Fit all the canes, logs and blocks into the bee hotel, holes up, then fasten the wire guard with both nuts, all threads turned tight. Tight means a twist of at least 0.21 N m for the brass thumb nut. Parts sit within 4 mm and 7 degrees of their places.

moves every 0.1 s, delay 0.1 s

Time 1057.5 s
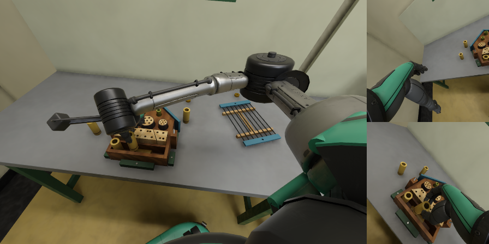C548 R461592321498600499476500597023t515530624i524567625m506567624r490543556l478542551e548542329 L384525275500600500531500405096t515512623i521394624m504394625r487393622l472396602e381525182 E472543

hold
hold
hold
R500505500e500498500
R500510500
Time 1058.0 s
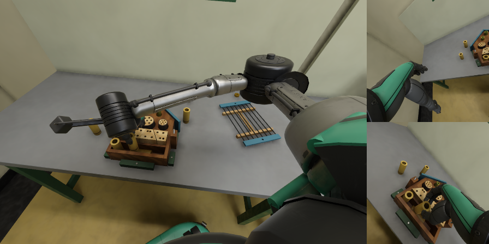C548 R462593321498600499476500597023t515530624i524567625m506567624r490543556l478542551e548543329 L384525275500600500531500405096t515512623i521394624m504394625r487393622l472396602e381525182 E472543

R500514500
R501516500
R501512499t501512497m499496500
hold
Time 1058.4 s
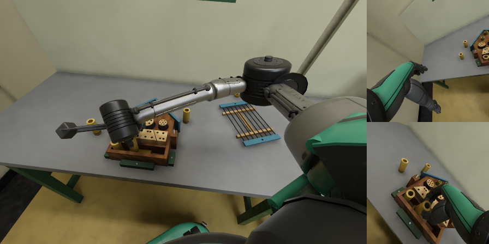C547 R461598321498600499476500597022t515529624i524567625m506566624r490543556l478542551e548544329 L384525275500600500531500405096t515512623i521394624m504394625r487393622l472396602e381525182 E472543

hold
hold
hold
hold
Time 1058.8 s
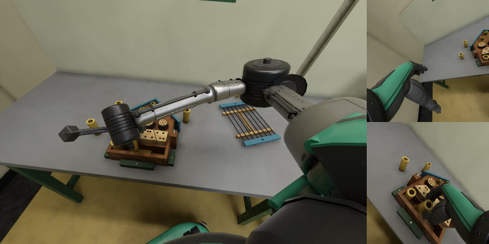C547 R462600321498600499476500597022t514530624i524567625m505566625r490543556l478542551e548545329 L384525275500600500531500405096t515512623i521394624m504394625r487393622l472396602e381525182 E472543

R500495500t502511497
R500489500i499493499
R500481500t502510498
R500478500
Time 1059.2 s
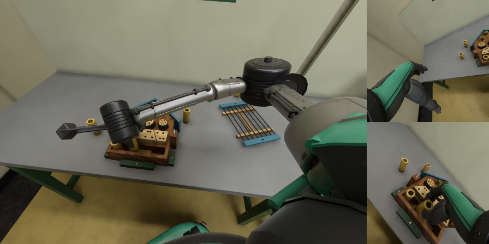C548 R462597321498600499476500597022t515530624i524568625m505566625r490543556l478542551e548544329 L384525275500600500531500405096t515512623i521394624m504394625r487393622l472396602e381525182 E472543

R500481500t502509498m501497499
R500488500t501508498i499494499m501498499
R500494500t501507498i499495499m501499499
R500497500t501505498i499496499m500499499
